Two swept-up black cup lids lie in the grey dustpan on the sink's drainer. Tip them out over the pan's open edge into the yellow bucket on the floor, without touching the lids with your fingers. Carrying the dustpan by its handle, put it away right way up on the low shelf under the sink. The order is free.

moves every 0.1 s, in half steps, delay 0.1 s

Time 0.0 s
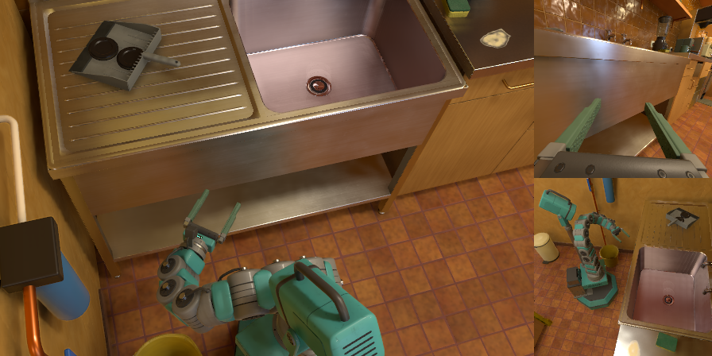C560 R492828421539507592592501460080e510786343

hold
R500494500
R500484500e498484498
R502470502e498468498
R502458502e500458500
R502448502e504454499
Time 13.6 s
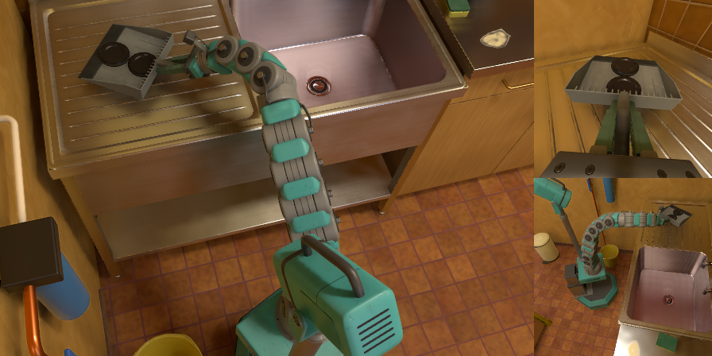C560 R449785491420553526530500595018e527749418

R529476401500484502500e533474435
R530478399501484504500e535478433
R532482395501482504500e537482434
R532482395500480502500e538484436
R532486395500480502500e538488440
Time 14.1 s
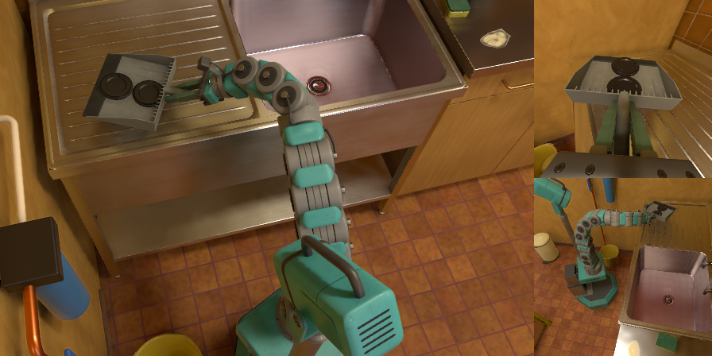C560 R457780463415552513515499599018e537742399

R532488395501478504500e540490442
R534494392499476506500e541494448
R534498394499476506500e542498452
R534502394499474506500e542502456
R534510394499472506500e543506464
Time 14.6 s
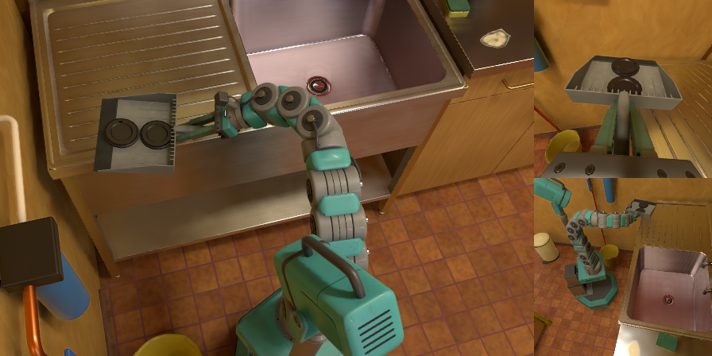C560 R466779433412548494493499600018e549740383

R533516401499472506500e542510470
R529520405497472508500
R525520430497478506500
R518516455499486504500
R509510479500492502500
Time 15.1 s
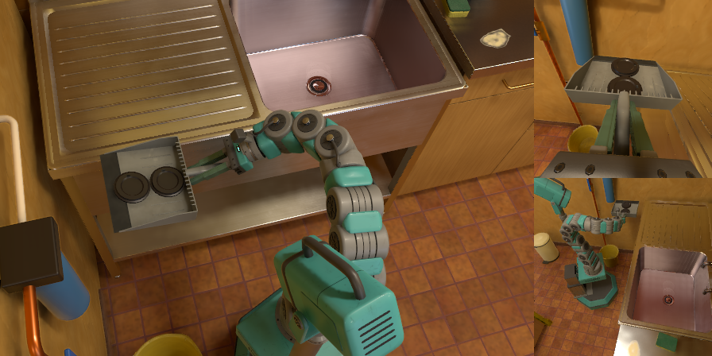C560 R473784409414543473470499595018e559743375

hold
R502498502
R502498500498500502500
hold
hold
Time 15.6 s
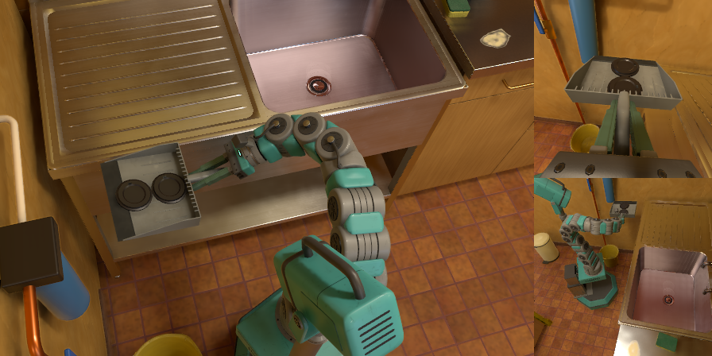C560 R474785407414543471467499595018e560743375

R503498504
hold
R501498504
R500498502
hold
hold
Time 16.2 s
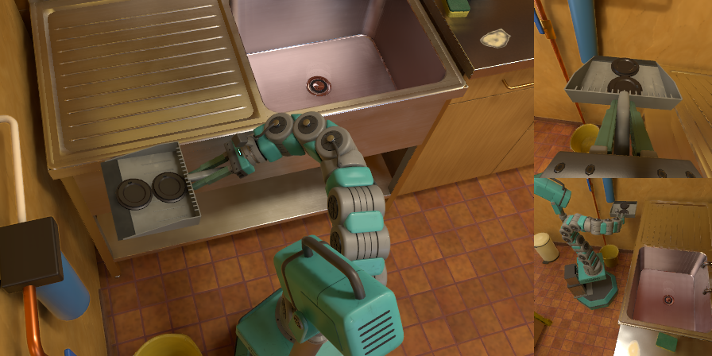C560 R474785408414543471467499595018e560743375

R502500500
R502508500498500502500e502510500
R502520502e502522502
R500530502e502532502
R500538502e502538502
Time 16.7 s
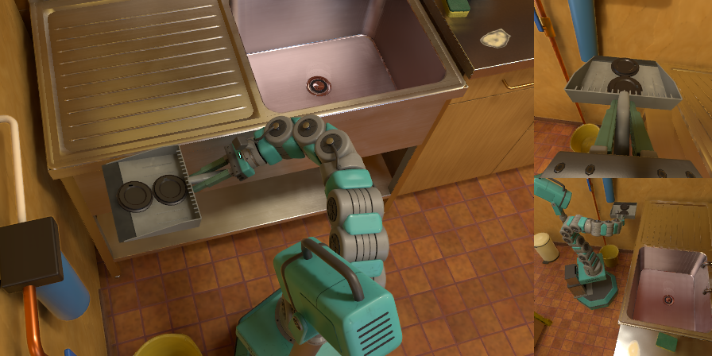C560 R474789408414542471468499595018e560746375

R502544502e504540501
R502538502e504538501
R502532502e502536500
R500534500e502536500
R500530500e504536499
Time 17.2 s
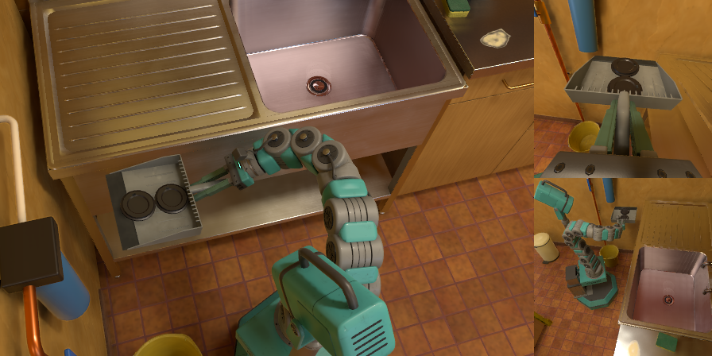C560 R474800408414543471468499595018e560756375

R502532502e504536499
R502534502e504536501
R500530502e504534499
R500528500e502534500
R502530500e504536499
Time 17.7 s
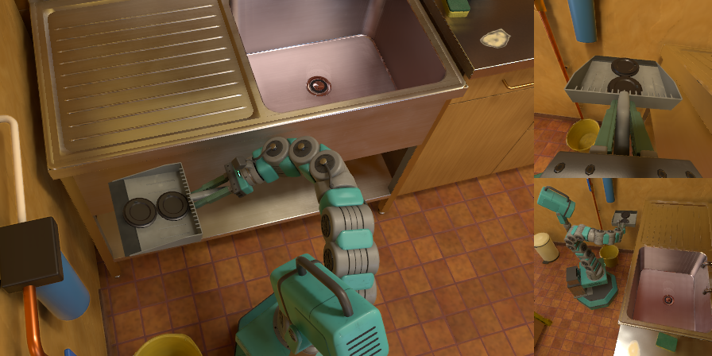C560 R474810408414543471468499595018e560766375

R502534502e504538499
R502534502e502538500
R500534500e502538500
R500534500e504538499
R502534502e504538501
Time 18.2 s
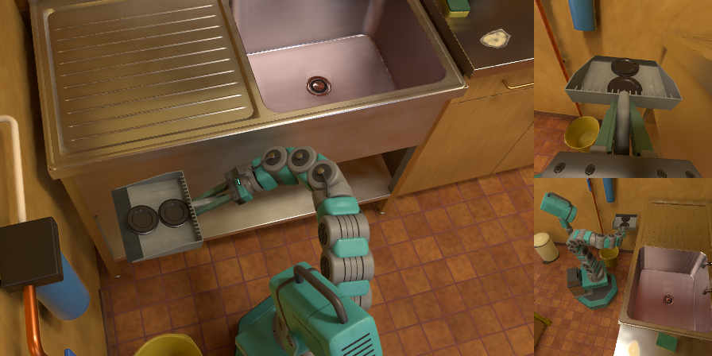C560 R474820408414543471468499595018e560776375

R502534502e504538501
R500534500e504538499
R500534500e502538500
R502530502e502536500
R502520502e502532498
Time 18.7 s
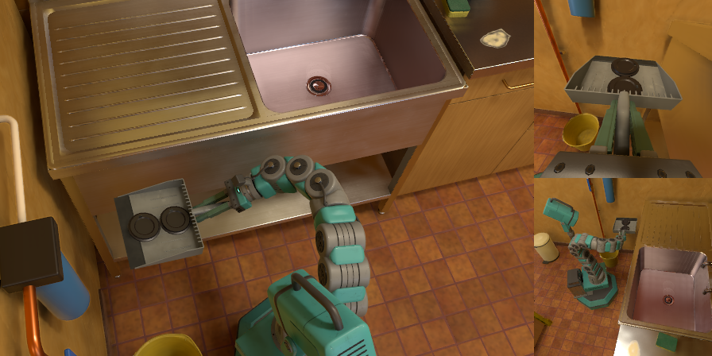C560 R474830408414543471468499595018e560786375

Re504518499
hold
hold
hold
hold
R493516493500496500500
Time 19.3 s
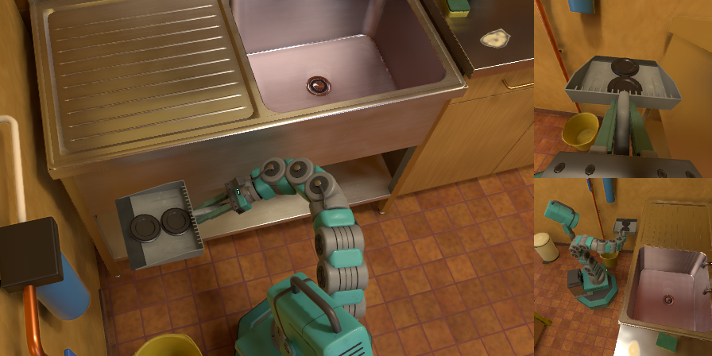C560 R474832408414543471468499595018e560790375

R483536482500490498500
R476558471499480496500
R471576466501474494500
R468586460503472494500
R470590458503470495500e457522552
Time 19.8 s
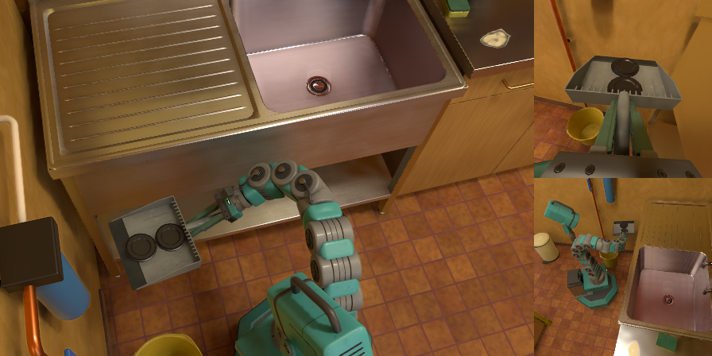C560 R469845402421546460455500589018e553792381

R476594457502470498500e456528559
R480594456502470500500e452532559
R486594458502468500500e450534561
R490594459500470500500e446540562
R494596460500472500500e444544560
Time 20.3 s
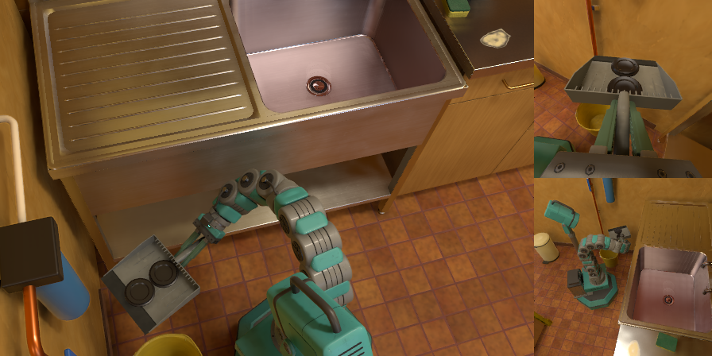C560 R462871389438551440430500571018e539800396

R499598462502472498500e441546557
R503598465504472497500e440546551
R508600473506474497500e438548545
R511600478511474494500e434546531
R514600484515474494500e430544520
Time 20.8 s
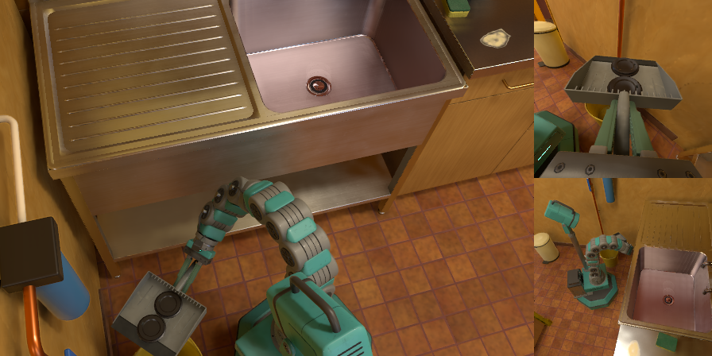C560 R462900379458554427413500550018e521813411

R511588494519474493500e430534504
R508572501521474493500e432524491
R501550506521478493500e442508472
R493528505522482495500e452498458
R486510502523484495500e462486443
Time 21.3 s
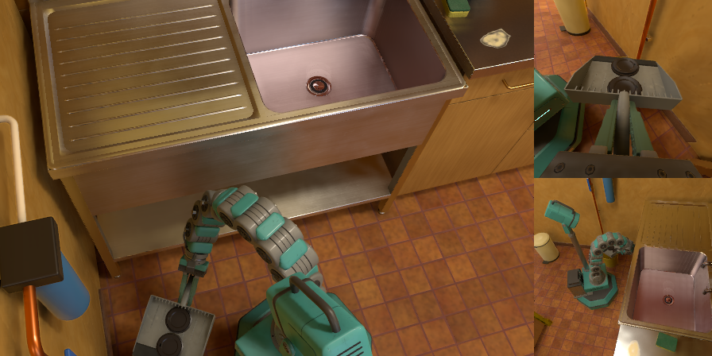C560 R464923378481571432404500526018e502820409

R482496499523488495500e468480432
R481486495524488497500e475478425
R479480493524488499500e479480420
R477474493524488499500e484480417
R479472491524486499500e487484421
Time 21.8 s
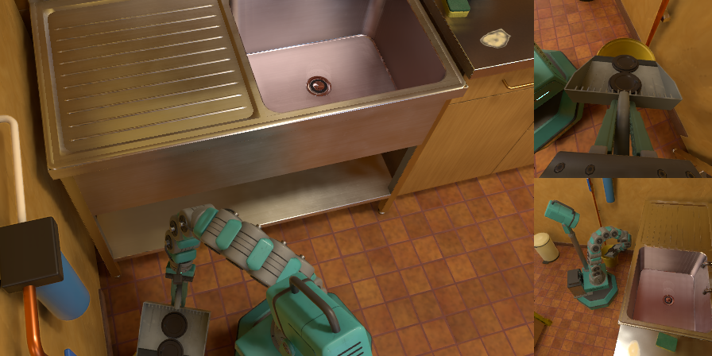C560 R459923377493586450401500513018e494815388

R480470489522486499500e489488423
R480468487522486499500e493490422
R478468487522486501500e498492426
R478468487523486503500e500494429
R480470485523484503500e501498431
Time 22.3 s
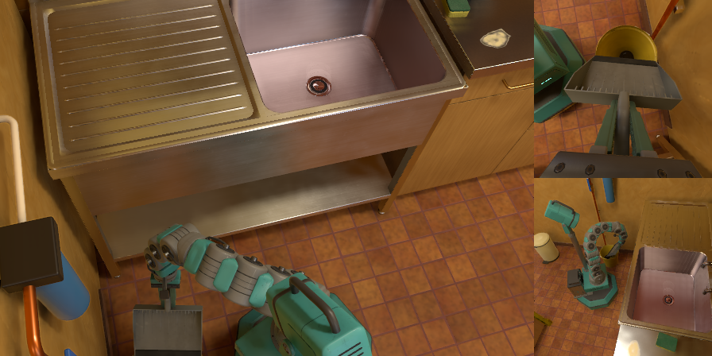C560 R452915374500596471400500499018e492812365

R477474483523482503500e499504434
R477476483523484503500e500504439
R479476483521484503500e500506445
R482480486516486502500e500506458
R484484490510490503500e498506472
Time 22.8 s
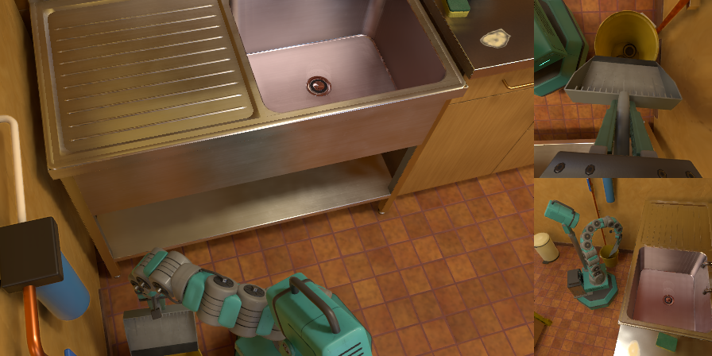C560 R446908370501600494402500482018e493812346

R491490495504494501500e498504486
Re498500498
hold
hold
R506500503496506501500
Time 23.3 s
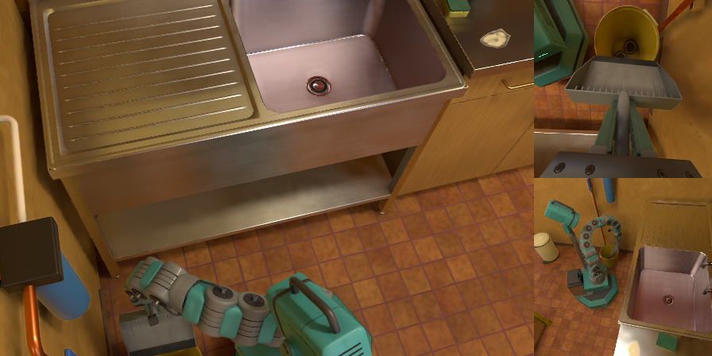C560 R444906368501600499403500477018e493813342

R513502506490510499500
R521504509484516500500
R528506512480520501500
R534504513478524499500e512484559
R536504513476526499500
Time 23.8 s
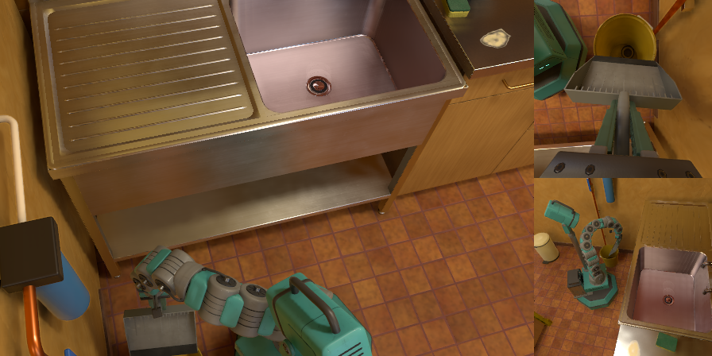C560 R448908370499599488401498489018e494811349

R536504515476526499500
R535500517476526501500
R537498519476526501500
R537496521476526503500
R534494524478526503500
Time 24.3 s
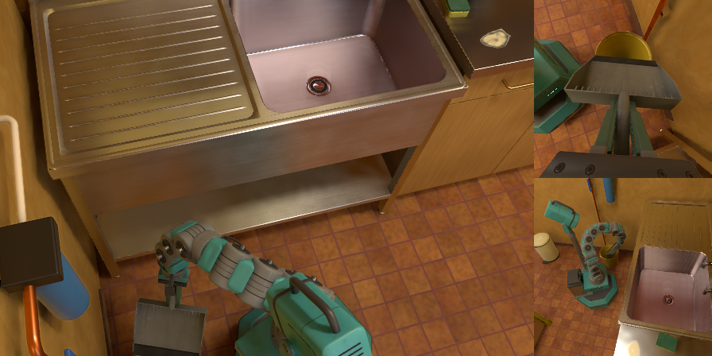C560 R458909375493594466401498516018e501807367

R534492528478526503500
R533488532478526505500
R533484536479526507500
R534480540479528509500
R534478544481528509500
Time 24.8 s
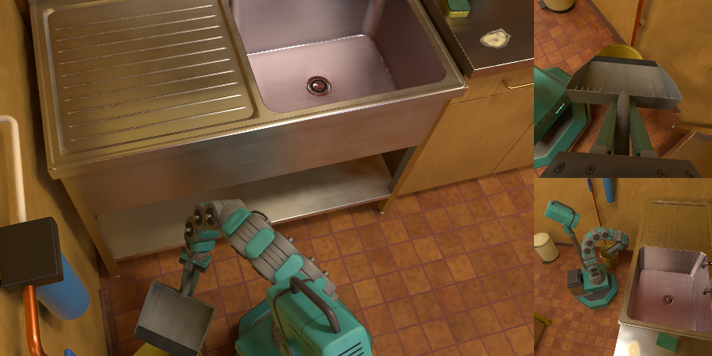C560 R467907383477584451409499541018e513805386

R537474551483528508500
R541470559485530510500
R543470563487532510500
R547472564489532508500
R552474568491532507500e577496528
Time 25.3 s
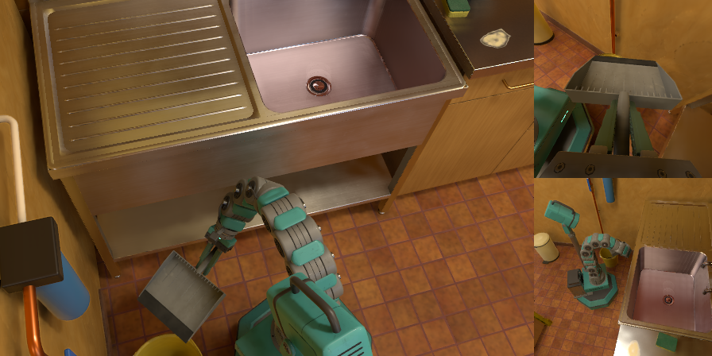C560 R478900398455573449425500566018e532805399

R556478569493534507500
R562486570495534507500
R568494571495534505500
R568504571495534505500
R570514571497532505500
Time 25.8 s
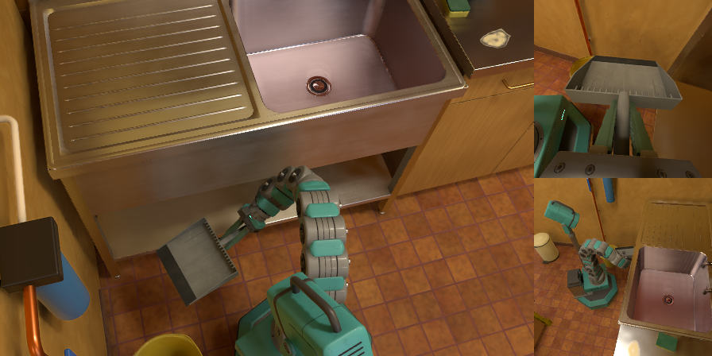C560 R494896418435566463450500587018e553804405

R572522571499530504500
R570530569499530504500
R566538570499530504500
R564546570499530504500
R558554567499528504500
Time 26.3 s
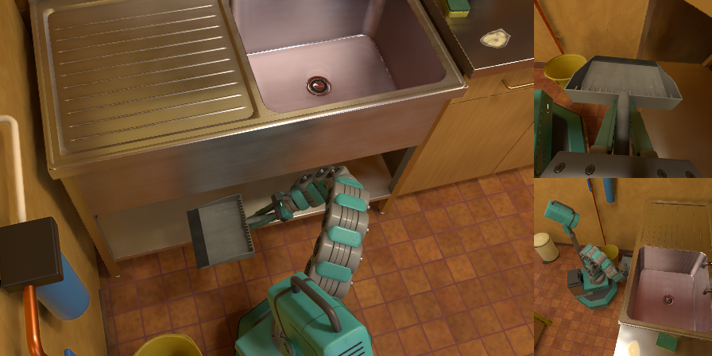C560 R514903438424563483479500598018e572811413

R552560568499526504500
R546564568500524502500
R540566569500524502500
R532568572500522502500
R525568575500518502500
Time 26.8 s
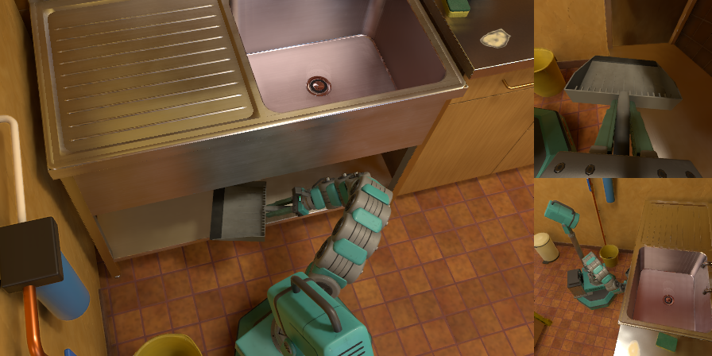C560 R528919458420560503505501600018e591825424

R519570576500516502500
R516572574502514502500
R514572573502512502500e535580550
R509570565502510502500e529582548
R508566557502510502500e520572544
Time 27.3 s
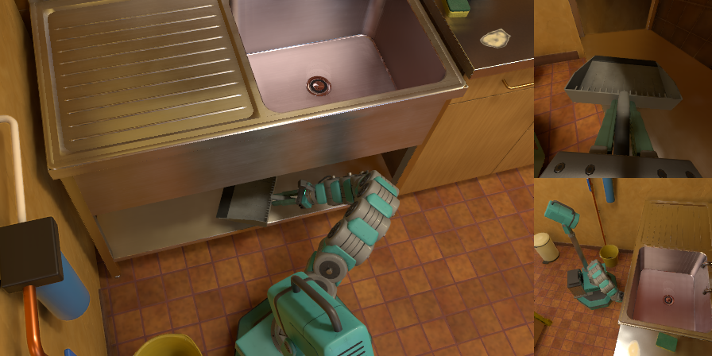C560 R534939479421559515519501598018e601845440

R507562548502510502500
R503556536502506502500
R500546526502504502500
R501534520
R500526514
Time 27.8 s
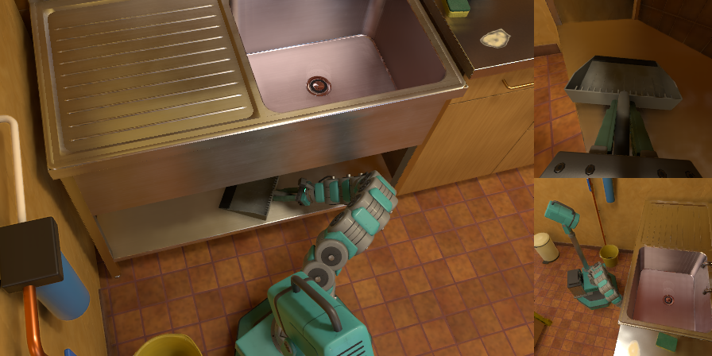C560 R536955491422558522527500596018e605862449

R499512506
R498500500
hold
hold
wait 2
R496496499
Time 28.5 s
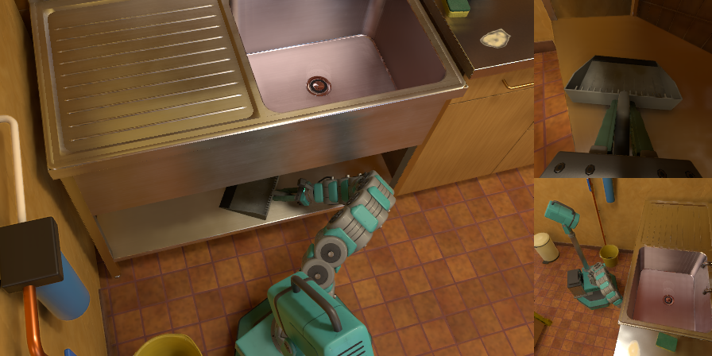C560 R536959493422558522527500596018e605865451

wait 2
R500496498
hold
R500498500500500502522
R500498500
hold
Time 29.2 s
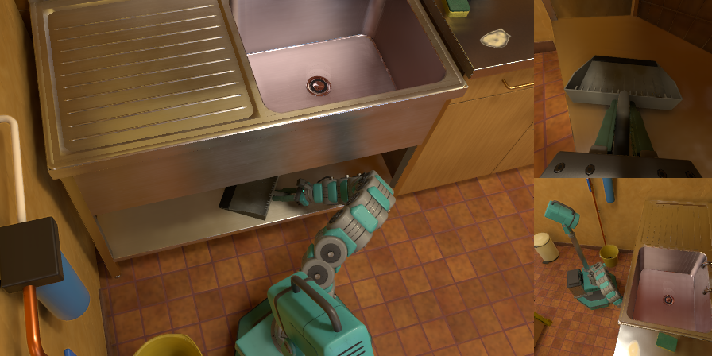C560 R536959493422558522527500596018e604865451

hold
hold
hold
hold
hold
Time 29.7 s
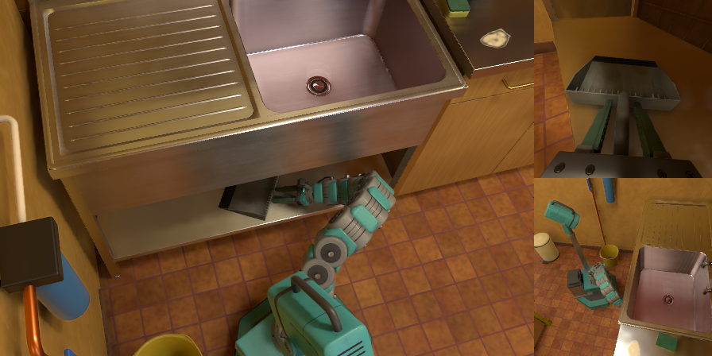C560 R536959493421558522527500596040e605865451

R502496498500500500516
R512490496
R523480493
R537470489
R546462485
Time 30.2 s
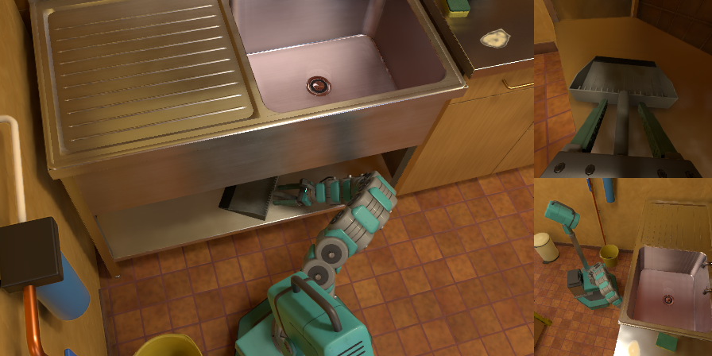C560 R538957492421558522527500596056e606863450

R556458482
R562456481
R562456481500500500500
R558460482
R544468486498500500500
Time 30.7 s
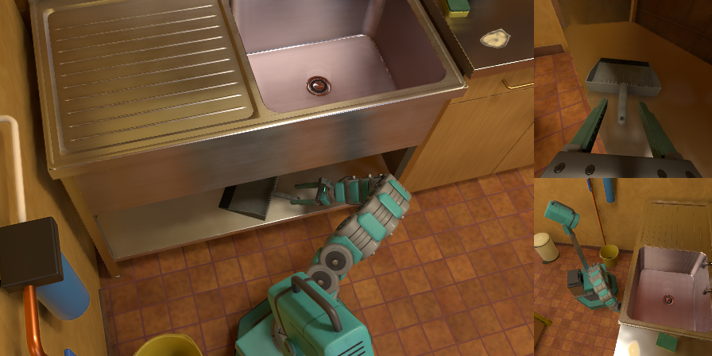C560 R554946488422558523528500596056e614853441

R529478492
R516490498
hold
hold
hold
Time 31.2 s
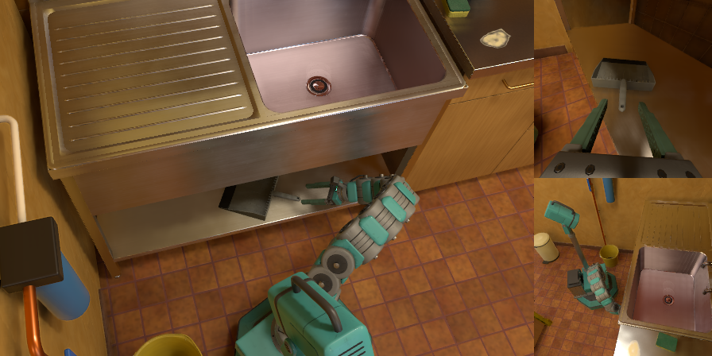C560 R562941486422558522528501596056e617848438

hold
hold
hold
hold
hold
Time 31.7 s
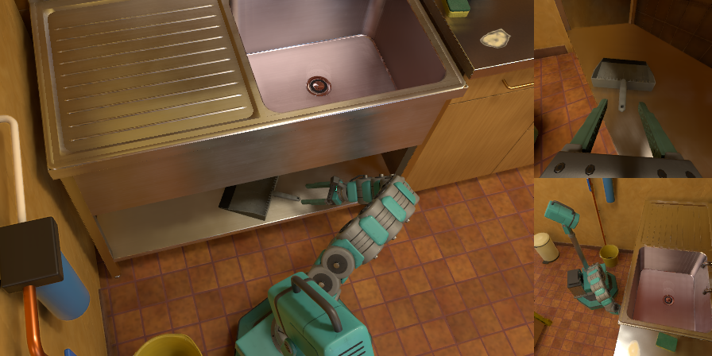C560 R561941486421558522528501596056e617848438

hold
hold
hold
hold
hold
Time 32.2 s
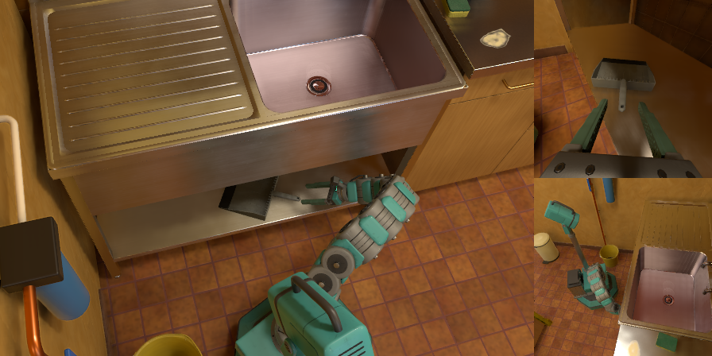C560 R561941486421558522528501596056e617848438

done
